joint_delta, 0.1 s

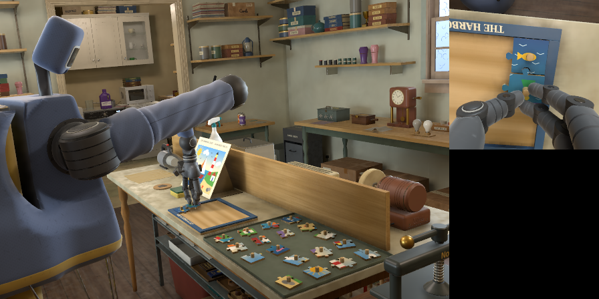R joints 101 -4 -109 87 -70 11 101, 702 248 50, 2 0 -100, 15 99 1, 0, tips 0 -11 176, 15 15 178, -15 4 177. Torso joints 640. Base. Camera -372 -1386 656, 60 78 -20, 78 -62 -8

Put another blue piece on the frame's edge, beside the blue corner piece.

R498500499500501498500500t500504498i500495498m500499500 B500500500
